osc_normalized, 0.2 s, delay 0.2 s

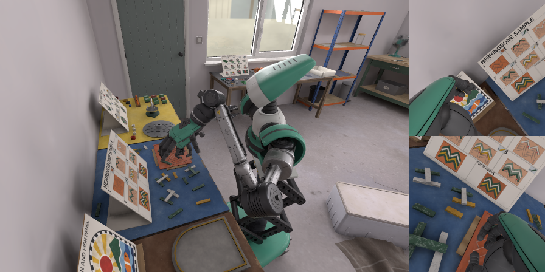R 472 -83 46, -6 18 -98, 91 41 2, 10, tips 18 29 107, 17 65 108, 7 43 74, -10 40 66, -21 39 59. L 445 318 404, 0 0 -100, -98 -19 0, 96, tips 15 12 123, 21 -106 124, 4 -106 125, -13 -107 122, -28 -104 102. Base. Camera 383 881 837, -2 -84 -55, -100 1 3

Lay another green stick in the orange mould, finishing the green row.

[-0.028, 0.013, -0.032, 0.009, 0.016, 0.052, 0.78, 0.000, 0.000, 0.000, 0.000, 0.000, 0.000, 0.000, 0.000, 0.000, 0.000, 0.000, 0.000, 0.000, 0.000, 0.000, 0.000, 0.000, 0.000, 0.000, 0.000, 0.000, -1.00, 0.000, 0.000, 0.000, 0.000, 0.000, 0.000, 0.000, 0.000, 0.000, 0.000, 0.000, 0.000, 0.000, 0.000, 0.000, 0.000, 0.000, 0.000]
